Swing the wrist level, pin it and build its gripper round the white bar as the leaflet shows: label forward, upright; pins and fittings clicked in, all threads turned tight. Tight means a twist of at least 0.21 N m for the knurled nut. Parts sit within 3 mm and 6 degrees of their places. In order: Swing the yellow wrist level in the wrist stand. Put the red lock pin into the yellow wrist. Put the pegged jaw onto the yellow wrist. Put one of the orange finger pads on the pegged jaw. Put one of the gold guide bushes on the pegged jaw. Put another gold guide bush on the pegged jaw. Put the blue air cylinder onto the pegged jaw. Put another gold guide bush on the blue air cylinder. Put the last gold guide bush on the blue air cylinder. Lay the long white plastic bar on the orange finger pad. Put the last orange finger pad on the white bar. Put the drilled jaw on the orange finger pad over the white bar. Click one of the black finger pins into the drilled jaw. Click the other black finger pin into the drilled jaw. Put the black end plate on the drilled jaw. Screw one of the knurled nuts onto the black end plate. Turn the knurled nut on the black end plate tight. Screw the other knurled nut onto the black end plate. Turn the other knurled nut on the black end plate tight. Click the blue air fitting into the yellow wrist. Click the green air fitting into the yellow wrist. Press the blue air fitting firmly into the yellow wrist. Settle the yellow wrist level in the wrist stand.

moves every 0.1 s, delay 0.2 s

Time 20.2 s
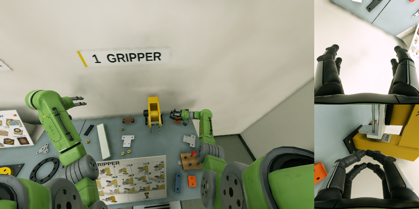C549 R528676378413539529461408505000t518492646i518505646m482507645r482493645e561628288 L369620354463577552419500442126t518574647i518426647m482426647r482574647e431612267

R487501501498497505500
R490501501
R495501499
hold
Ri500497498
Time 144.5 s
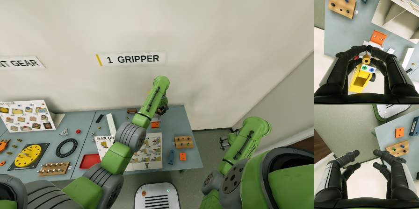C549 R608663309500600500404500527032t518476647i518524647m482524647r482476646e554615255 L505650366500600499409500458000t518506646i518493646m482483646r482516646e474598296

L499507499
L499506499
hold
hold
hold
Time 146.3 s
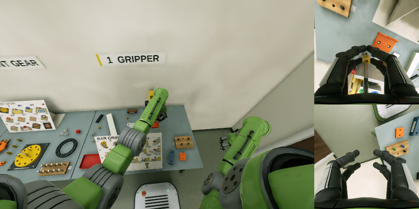C549 R608663309500600500404500527032t518476647i518524647m482524647r482476646e554615255 L505670366500600499409499458000t518506646i518493646m482483646r482516646e474608295

L499500499
hold
hold
hold
Lt500500499i500502499m500504499r500496499
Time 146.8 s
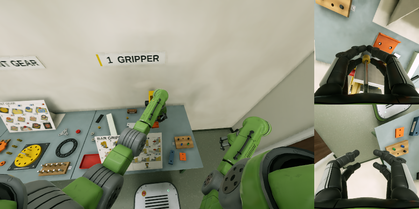C549 R608663309500600500404500527032t518476647i518524647m482524647r482476646e554615255 L505672366500600499409500458000t518506646i518493646m482482646r482516646e474608295

Lt500507500i500494500m500500499r500501500
Lt500515500i500486500m500495500r500506500
Lt500516501i500484501m500494500r500507500
Lr500506500
hold
hold
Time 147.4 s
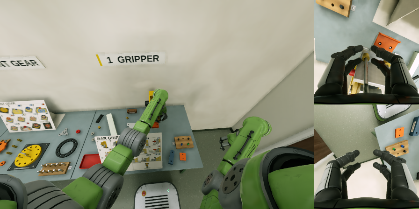C549 R608663309500600500404500527032t518476647i518524647m482524647r482476646e554615255 L505672366500600500409500458022t518520646i518482646m482479646r482521646e474608295

hold
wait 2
L499492498
L499482498
Re501499501 L500470498e501492501
L502463494500499501500
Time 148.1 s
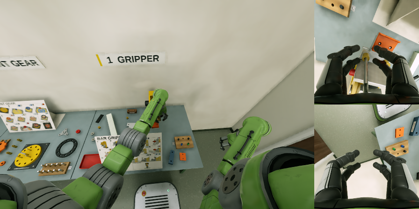C549 R608663309500600500404500527032t518476647i518524647m482524647r482476646e554615255 L505671366500600500409500458032t518524647i518476647m482476646r482524646e474608295

L509464480501495502500
L516471466501490502500
L521479456501488503500
L523485452502487503500t500503500i500497500m500497500r500503500
L524492450502487503500t500508500i500492500m500492500r500508500
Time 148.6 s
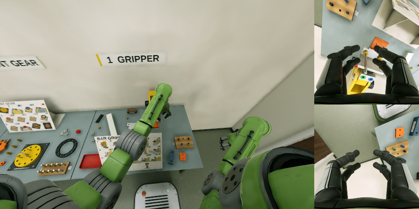C549 R608663309500600500404500527032t518476647i518524647m482524647r482476646e554615255 L509655358498600502412499452032t518524647i518476647m482476646r482524646e475604289

L524499450501487503500t500513500i500487500m500487500r500513500
L524507451501486504500t500516500i500484500m500484500r500516500
L523516454501485504500t500517500i500482500m500482500r500518500
L519529461502485503500t500517500i500482500m500482500r500518500
L514540470502486503500t500517500i500482500m500482500r500518500
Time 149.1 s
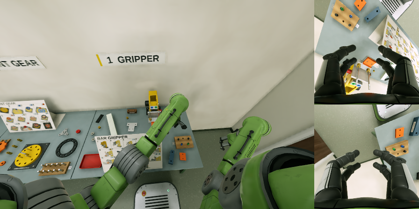C549 R608663309500600500404500527032t518476647i518524647m482524647r482476646e554615255 L522652334492600505426497432057t518537647i518464647m482464647r482536647e478604273

L510547478502486503500t500517500i500482500m500483500r500517500
L507550484502487503500i500488499
L506552487503488502500
L506553487503488502500t500501499
L506552487503488502500
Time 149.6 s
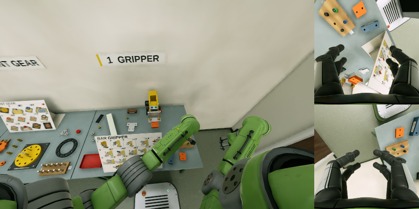C549 R608663309500600500404500527032t518476647i518524647m482524647r482476646e554615255 L529673320484598506447496415111t518564647i518437647m482437647r482563647e480611266

L505552487503488502500
L505551487503488502500r500501500
L505548488503489501500
L504538491503491501500
L502527494502494500500
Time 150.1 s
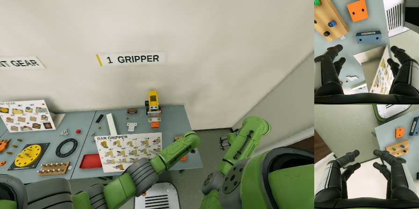C549 R608663309500600500404500527032t518476647i518524647m482524647r482476646e554615255 L532701313476597506468498405114t518565646i518435646m482436647r482565647e487618267

L502517497
L500511498
L499504499
hold
hold
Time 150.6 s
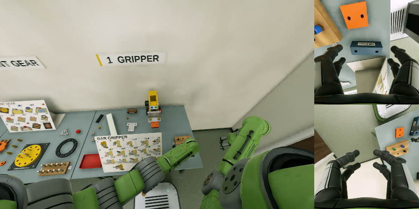C549 R607663309500600500404500527032t518476647i518524647m482524647r482476646e554615255 L534715311474597506477500403114t518565646i518435646m482436647r482565647e492620268

hold
hold
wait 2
L499505499500499500500
L499510500
L499515500
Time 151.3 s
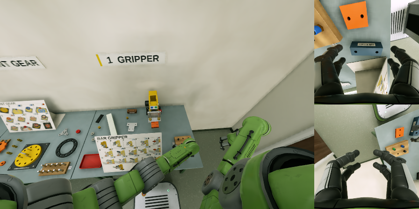C549 R608663309500600500404500527032t518476647i518524647m482524647r482476646e554615255 L534715311475597506477500403114t518565646i518435646m482436647r482565647e491621268

L500518500t500496500i500503500m500502499r500498499
L500518499t500491500i500509500m500507499r500492499
L500514499501500500500t500488500i500513500m500511500r500488500
L499510499t500491500i500512500m500512500r500487500
L499506499t500494500i500506500m500506500r500499500
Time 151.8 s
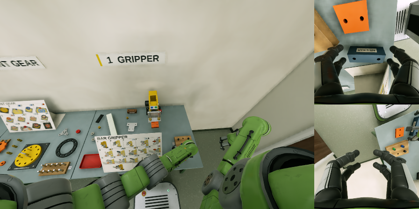C549 R608663309500600500404500527032t518476647i518524647m482524647r482476646e554615255 L534724311474597505478499403106t518561646i518439646m482439646r482562646e496621271

Lt500496500i500504500m500500501
Lt500504501i500507500m500509501r500490501
L499500499t500492502i500525499m500528500r500471500
Lt500476499i500542491m500548492r500452493
Lt500466495i500546485m500559486r500441486
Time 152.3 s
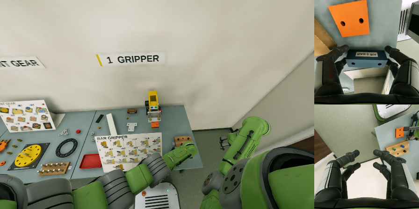C549 R608663309500600500404500527032t518476647i518524647m482524647r482476646e554615255 L534727311474596506478500403084t518552647i518452646m482444646r482557646e498621272

Lt500482497i500524492m500552490r500448490
Lt500520501i500462507m500506500r500493500
Lm500507500r500492500
Lm500509500r500490501
Li500485500m500511500r500488500
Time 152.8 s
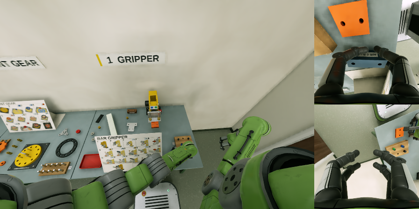C549 R608663309500600500404500527032t518476647i518524647m482524647r482476646e554615255 L534727311474596506478500403025t518529646i518488641m482445646r482555646e498621272

Lm500512500r500487501
Lt500501500m500513500r500485501
Lm500515501r500484501
Lm500516501r500483501
L499497499m500517501r500482501
L499493499m500518500r500480500
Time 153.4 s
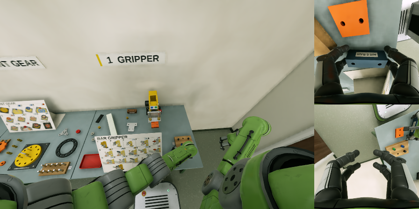C549 R608663309500600500404500527032t518476647i518524647m482524647r482476646e554615255 L534727311474596506478500403082t518549647i518451646m482445646r482556646e498621272

L499488499m500520500r500479500
L499485499m500521500r500478500
L499485499m500522500r500477500
L499485499m500523500r500476500e494500496
L499488499m500525499r500475499e495501497
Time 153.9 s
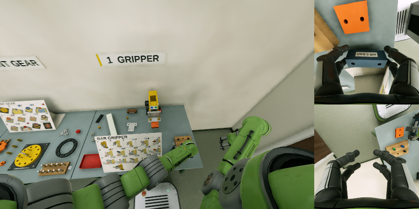C549 R608663309500600500404500527032t518476647i518524647m482524647r482476646e554615255 L534721311475597506478500403082t518549647i518451646m482444646r482555646e494621270

L499492499m500526499r500474499e498500499
Lm500527499r500473499
Lm500528499r500472499
Lm500530499r500471499
Lm500531498r500470498
Lm500532498r500469498
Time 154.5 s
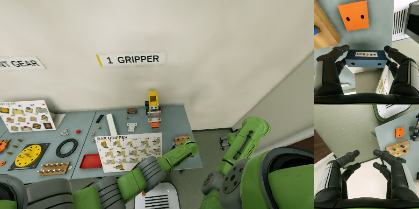C549 R608664309500600500404500527032t518476647i518524647m482524647r482476646e554615255 L534719311475597506478500403082t518549647i518451646m482445646r482555646e493622269

Lm500533498r500468498
L499497500m500534497r500467497
L499492503500502500500m500535497r500466497
L499484507500505500500m500536497r500465497
L499471513500509500500m500537496r500463496
L498460518500512500500m500538496
L497453522500515500500m500539496r500461496
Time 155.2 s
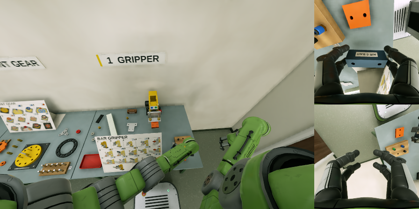C549 R607664309500600500404500527032t518476647i518524647m482524647r482476646e554615255 L533714313475597507473500404082t518549647i518451646m482445646r482555646e492622269

L496451524500516501500m500540495r500460495
L497450525500516501500m500541495
L497449525500515501500m500542495r500459495e497489506
L497450525500515501500m500543494r500458494e498489507
L497450525500516500500m500544494r500457494
